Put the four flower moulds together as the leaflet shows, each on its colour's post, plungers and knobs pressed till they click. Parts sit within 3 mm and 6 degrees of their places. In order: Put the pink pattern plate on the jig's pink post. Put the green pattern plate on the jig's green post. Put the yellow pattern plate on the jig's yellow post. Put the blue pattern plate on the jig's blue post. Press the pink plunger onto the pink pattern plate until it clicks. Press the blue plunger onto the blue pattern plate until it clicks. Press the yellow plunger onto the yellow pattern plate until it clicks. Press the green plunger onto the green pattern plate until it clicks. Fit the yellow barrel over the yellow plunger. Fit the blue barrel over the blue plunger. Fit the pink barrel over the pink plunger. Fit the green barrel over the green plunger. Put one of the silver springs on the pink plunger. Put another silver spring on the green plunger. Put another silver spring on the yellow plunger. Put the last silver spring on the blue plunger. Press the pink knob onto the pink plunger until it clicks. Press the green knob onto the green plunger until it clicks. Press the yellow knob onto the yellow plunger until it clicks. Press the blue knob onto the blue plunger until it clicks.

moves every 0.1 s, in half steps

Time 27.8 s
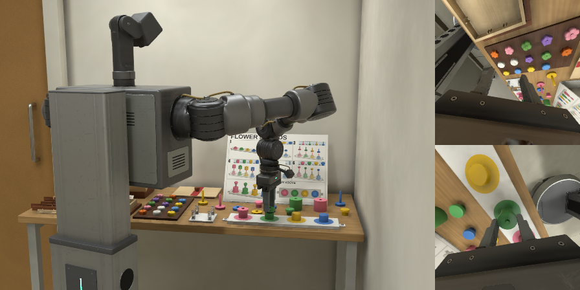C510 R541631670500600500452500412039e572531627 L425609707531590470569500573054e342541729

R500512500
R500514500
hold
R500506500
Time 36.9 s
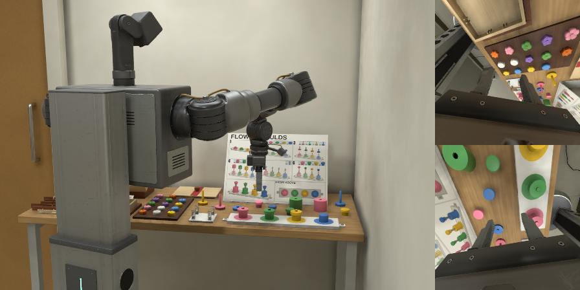C510 R532618694500600500489500401058e559523645 L425609707531590470569500573054e342541729

R419528571
R427542564
R442558551
R462566533e457540538
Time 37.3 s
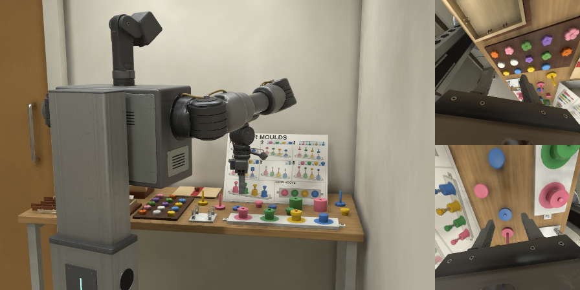C510 R518625706500600499490499401058e545530659 L425609707531590470569500573054e342541729

R483558515e475532521
R495540505e490526508
R500522500e498518502
hold
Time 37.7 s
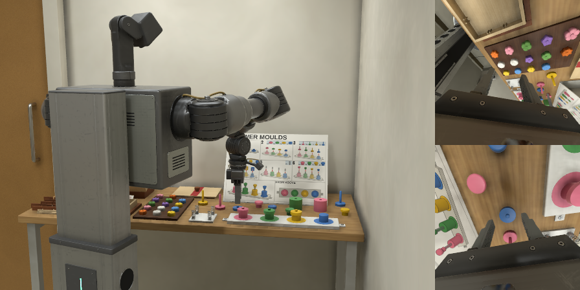C510 R515634708500600500490500401058e542536661 L425609707531590470569501573054e342541729

hold
hold
hold
R500516500
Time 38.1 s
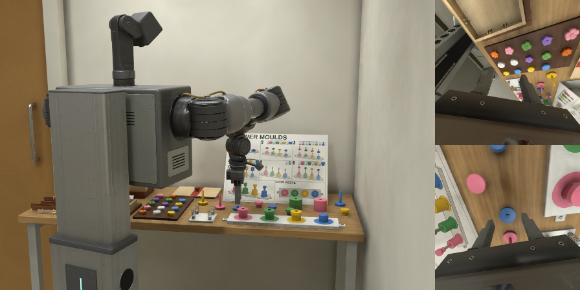C510 R515634708500600500490500401058e542535661 L425609707531590470569500573054e342541729

R498532502
R498540500
R500530502500500500477
R500520500
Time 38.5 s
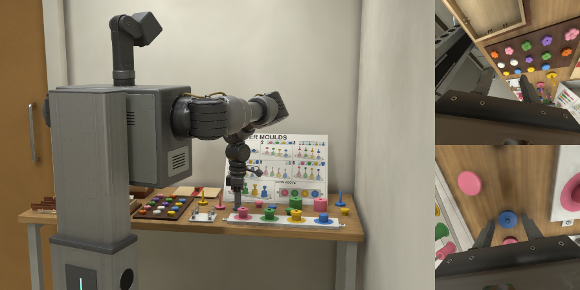C510 R515641709500600500490500401057e541540662 L425609707531590470569500573054e342541729

R500510500
hold
hold
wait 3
R503474497
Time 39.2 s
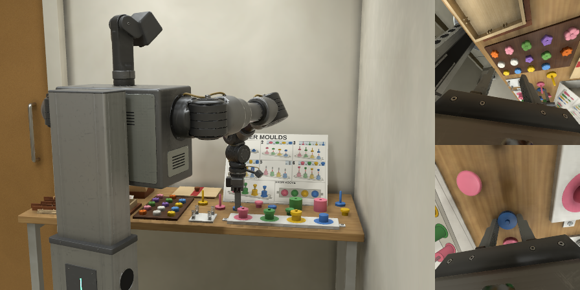C510 R515642709500600500490500401039e540541662 L425609707531590470569500573054e342541729

R510446494
R533426480
R557430461500500500500
R579444445
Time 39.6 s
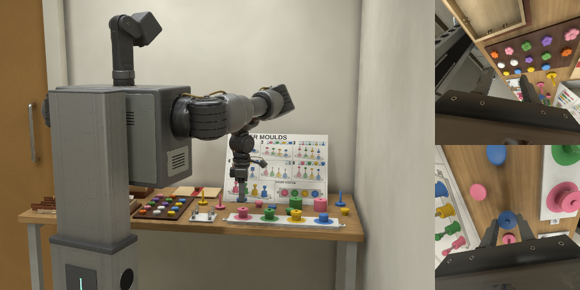C510 R521630705500600500490500401039e547533657 L424609707532590470569500573054e342541729

R588460441e570460433
R593476436
R593484438
R595490437
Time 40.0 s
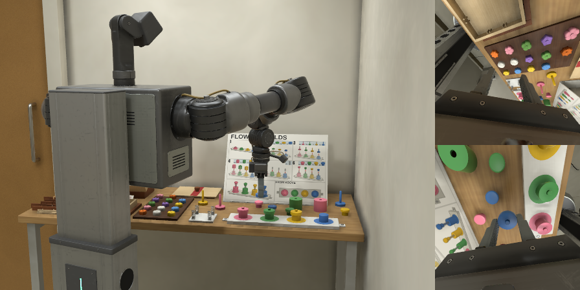C510 R538624693500600500490500401039e561527644 L425609707531590470569500573054e342541729

R597494437
R598498435e549492425
R595500437e542490427
R596500435
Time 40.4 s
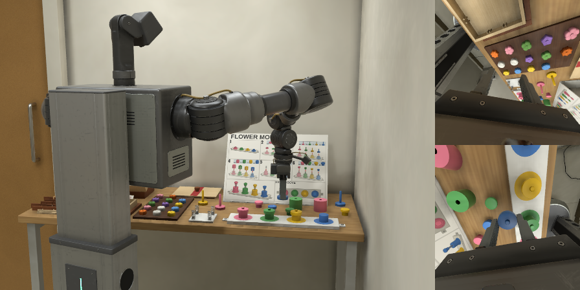C510 R557623681500600500490500401039e571525629 L425609707531590470569500573054e342541729

R593500438
R593502438
R590504442
R581506446
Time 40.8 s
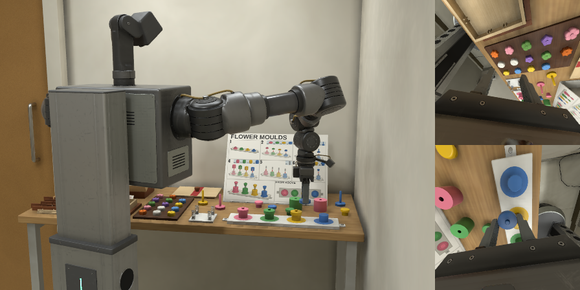C510 R576624669500600500490500401039e577526615 L425609707531590470569500573054e342541729

R569506454e520520447
R553508464e515520460
R540514474e510514473
R521518486
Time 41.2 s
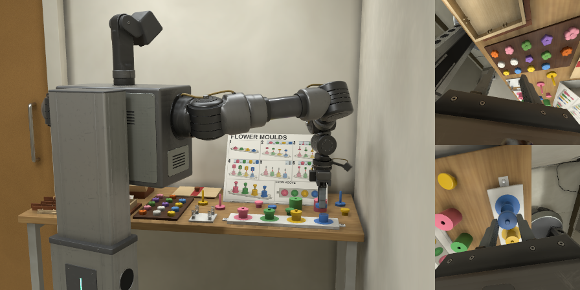C510 R587626662500600500490500401039e580529607 L425609707531590470569500573054e342541729

R510518494
R500512500
hold
hold
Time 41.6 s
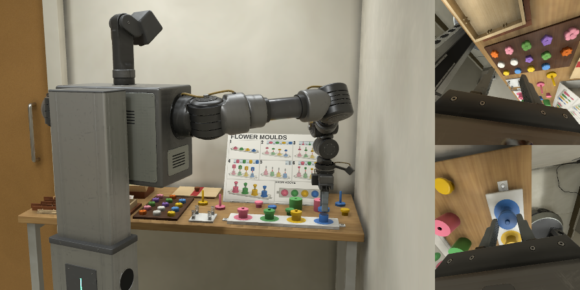C510 R588628661500600500490500401039e580530607 L425609707531590470569500573054e342541729

R500500500
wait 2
R500510502
R502518502
R502520502
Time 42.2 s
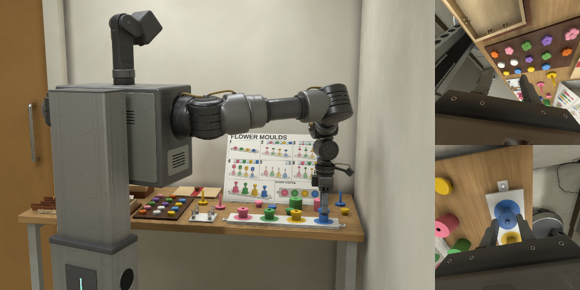C510 R588630661500600500490500401039e580531608 L425609707531590470569500573054e342541729

R500516500
R500514500
R500512500
R500508500
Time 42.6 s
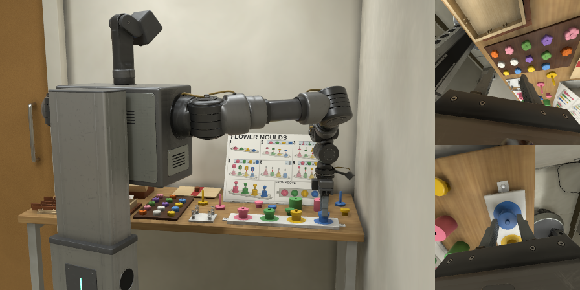C510 R588633661500600500490500401039e580533609 L425609707531590470569500573054e342540729

hold
hold
R500506500500500500515
hold
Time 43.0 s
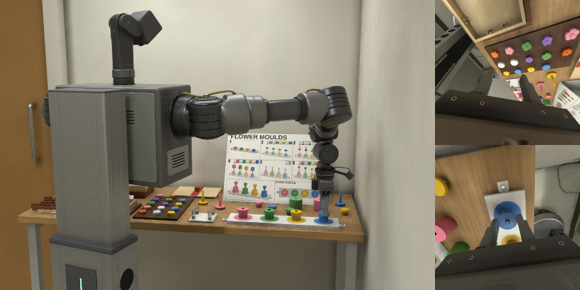C510 R588633661500600500490500401046e580533609 L425609707531590470569500573054e342541729

hold
hold
hold
hold
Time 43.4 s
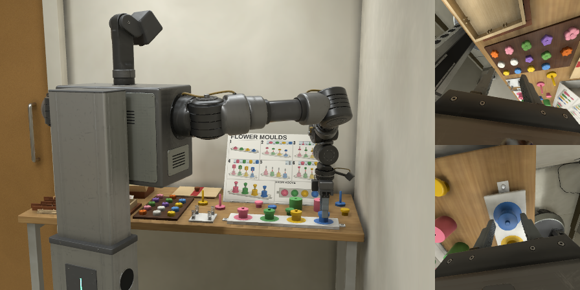C510 R588633661500600500490500401054e580533609 L425609707531590470569500573054e342541729

hold
R498470502
R490442506500500500476
R462428523
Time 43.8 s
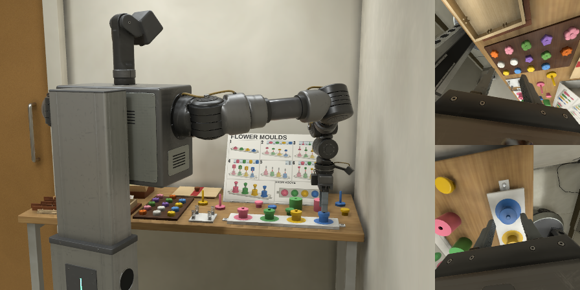C510 R587627662500600500489500401049e580531608 L425609707531590470569500573054e342541729

R430436538e489462524
R407452554500500500500e483468543
R398468558e478478557
R395482561e474488566
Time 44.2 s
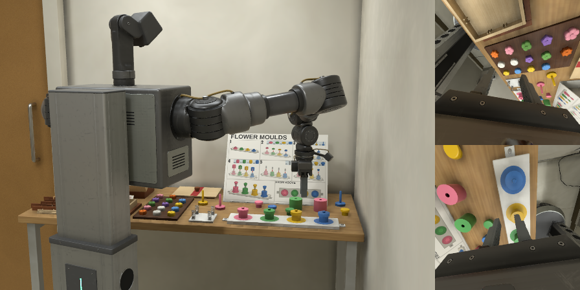C510 R569618672501600500489500401030e577525615 L425609707531590470569500573054e342541729

R395490559e468490573
R395494559
R393496561
R393498559
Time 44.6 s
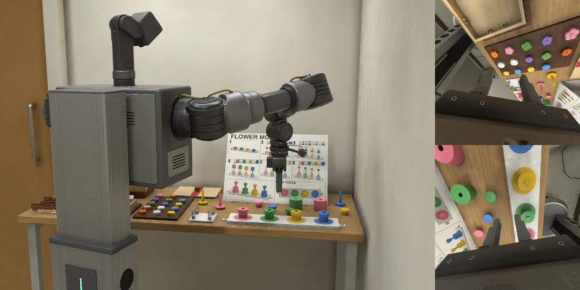C510 R549617684501600500489500401030e570524630 L425609707531590470569500573054e342541729

R395498559
R395500559
R395500561e433502582
R395502559e428500579
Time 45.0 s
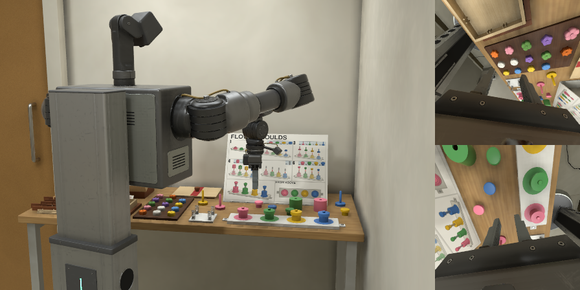C510 R528617695501600500489500401030e559525645 L425609707531590470569500573054e342541729

R395504561e425502574
R393506561
R395508559
R405514553
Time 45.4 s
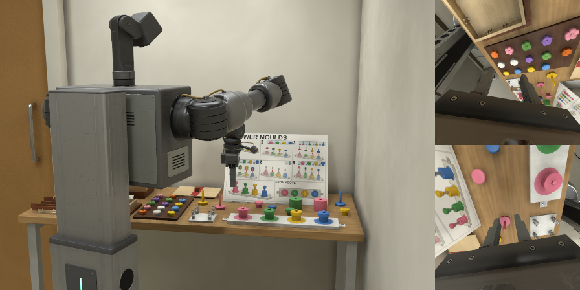C510 R508618707501600500489500401030e543526660 L425609707531590470569500573054e342541729

R416520547
R444526531
R472528516
R493520505
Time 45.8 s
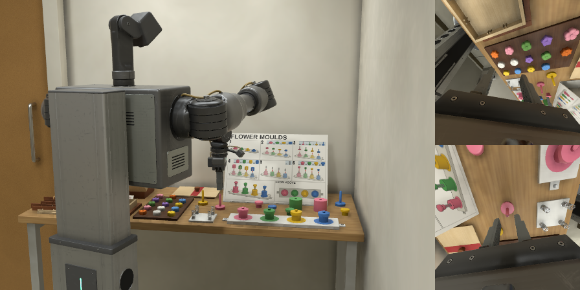C510 R498623713501600500489500401030e532530667 L424609707531590470569500573054e342541729

hold
hold
R500500498
hold
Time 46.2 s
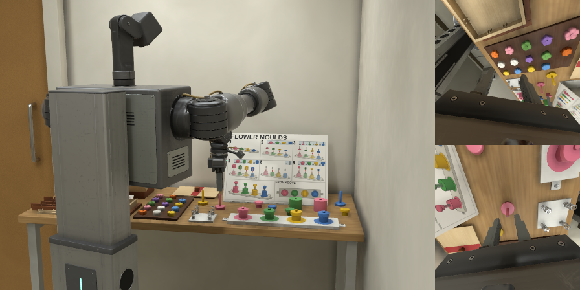C510 R498624713501600500489500401030e531531667 L425609707531590470569500573054e342541729

R500514500
R498536502
R496556501
R498564500
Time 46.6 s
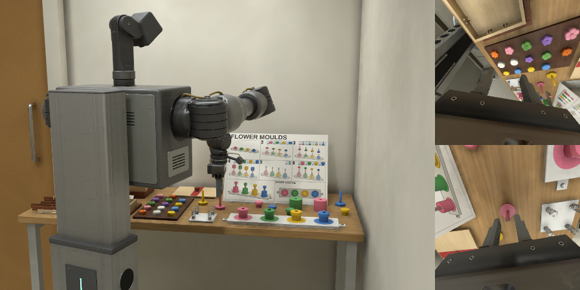C510 R497631713500600500489500401030e530535668 L425609707531590470569500573054e342541729

R500558500e490534506
R502544500
R500528500500500500470
R500516500
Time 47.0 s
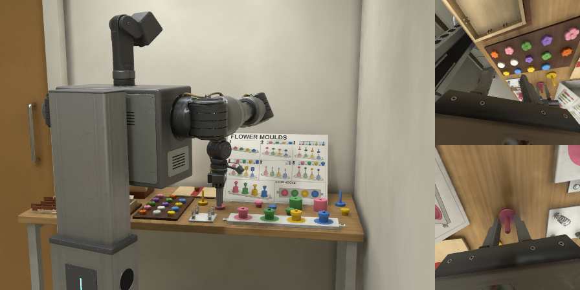C510 R497639713500600500489500401023e529541669 L425609707531590470569500573054e342541729

hold
hold
hold
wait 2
R500470498
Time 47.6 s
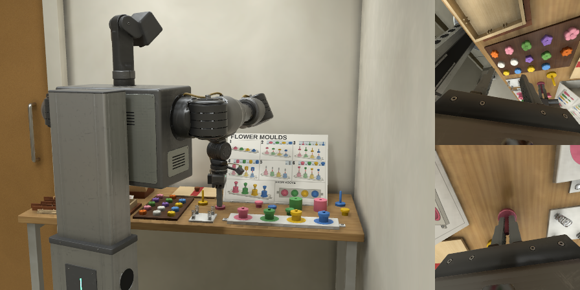C510 R498639713500600500489500401008e529542669 L425609707531590470569500573054e342541729

R504440493502500502500
R514414474
R525414450
R539430424
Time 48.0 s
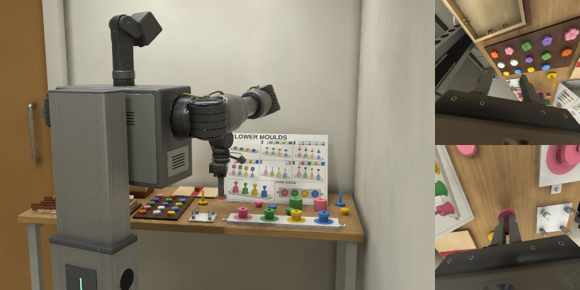C510 R500626708499600501489501401008e536532665 L425609707531590470569500573054e342541729

R549454406498500500500e580460442
R555480395e584476434
R555492395e578488433
R549502404e569496435
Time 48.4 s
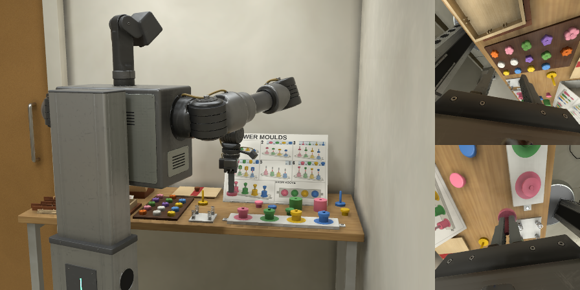C510 R508620692500600501489501401008e552527653 L425609707531590470569500573054e342541729

R542504417
R533508433
R525510450
R515516470
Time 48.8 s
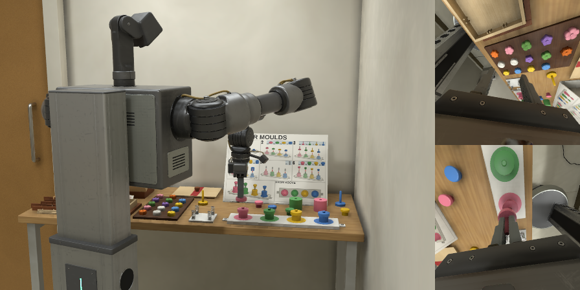C510 R517621676500600501489501401008e562528643 L425609707531590470569500573054e342541729

R504518489
R500514500
hold
hold
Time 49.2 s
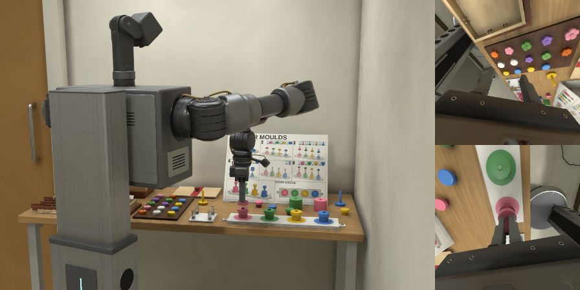C510 R518624675500600500489500401008e562530642 L425609707531590470569500573054e342541729

hold
R500508500
R500516500
R500522500
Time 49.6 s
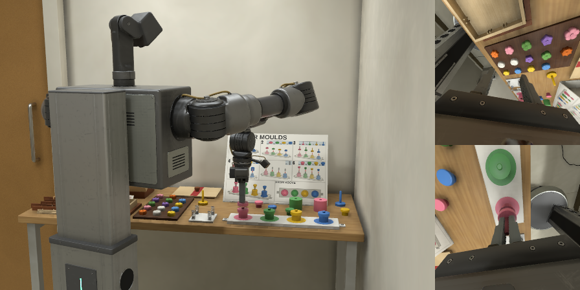C510 R517625675500600500489500401008e562531642 L425609707531590470569500573054e342541729

R500520500
R500512500
hold
hold
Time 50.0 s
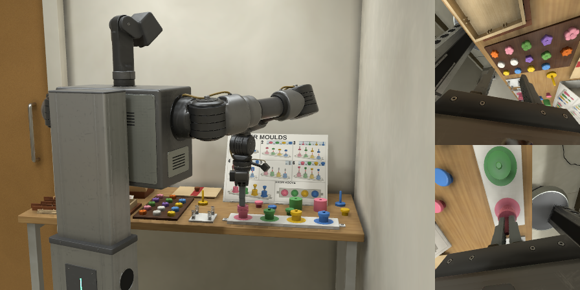C510 R518628675500600500489500401008e562533643 L425609707531590470569500573054e342541729

R500508500
R500516500
R500530500
R500542500
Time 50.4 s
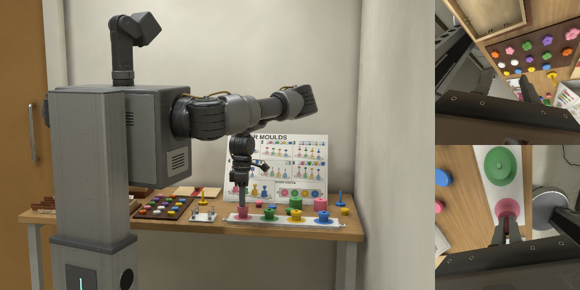C510 R518628675500600500489500401008e562533643 L424609707532590470569500573054e342541729

R498544500
hold
R505504505500500500500
hold
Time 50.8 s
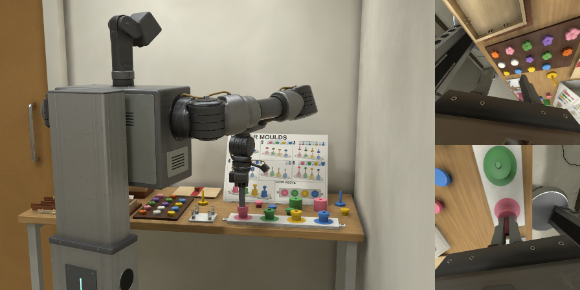C510 R518628675500600500489500401008e562534643 L424609707531590470569500573054e342541729

hold
hold
L500500500
R502502502
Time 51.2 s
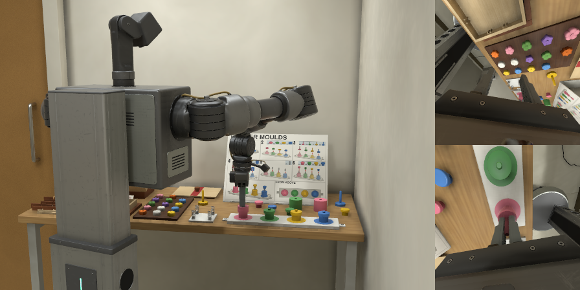C510 R518628675500600500489500401008e562534643 L424609707532590470569500573054e342541729

hold
R500500502
R500498500
R500496500
hold
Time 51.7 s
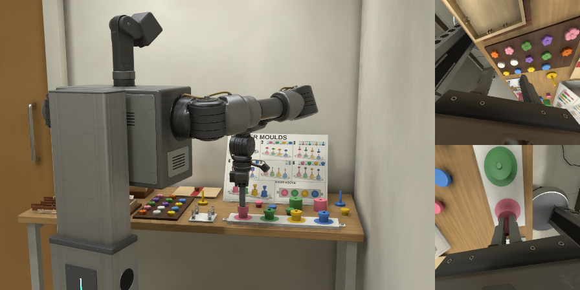C510 R518628675500600500489500401008e562533643 L425609707531590470569500573054e342541729

R500496502
hold
hold
hold
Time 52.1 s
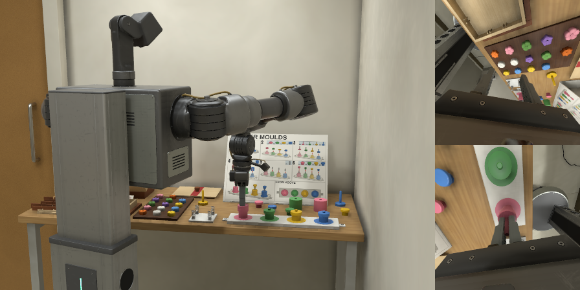C510 R518628675500600500489500401008e562533643 L425609707531590470569500573054e342541729

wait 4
R500504500
R500506500500500500516
R502506500
hold
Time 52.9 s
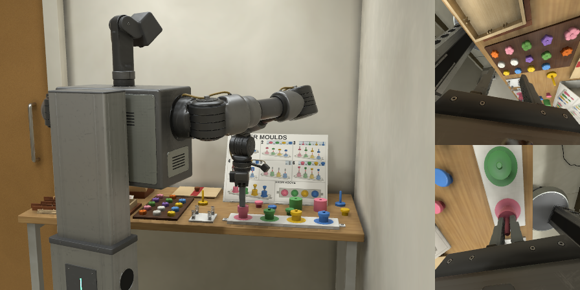C510 R518628675500600500489500401019e562533643 L425609707531590470569500573054e342541729

hold
hold
hold
R500472500
R502442502e504452491
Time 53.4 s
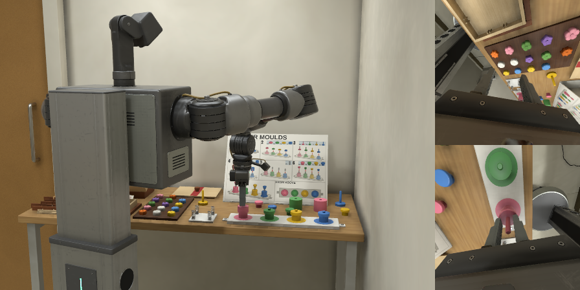C510 R518625675500600500489500401024e562533643 L425609707531590470569500573054e342541729

R509410506500494498500e496412489
R523404507499488494497e493404486
R555420520499478487500e489408485
R585446535499472484500e489428485
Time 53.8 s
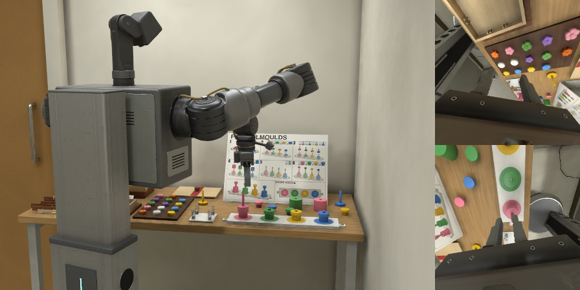C510 R523610677504600500497500400021e561516640 L424609707531590470569500573054e342541729

R607470543500468480500e492454488
R613480547502466480500e499474487
R613488547503466478500
R612490549505466478500
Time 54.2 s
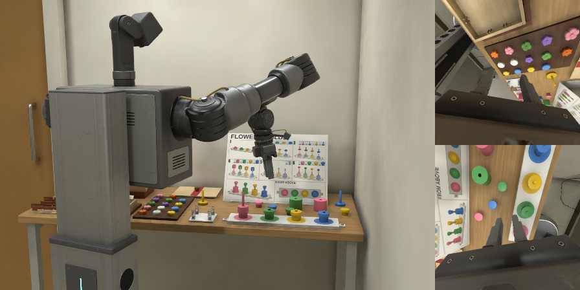C510 R546605687518598504522500402021e560509638 L425609707531590470569500573054e342541729

R612492549507466479500
R614496549509466479500
R614498549509466479500e522524482
R612500549508466481500e527536479
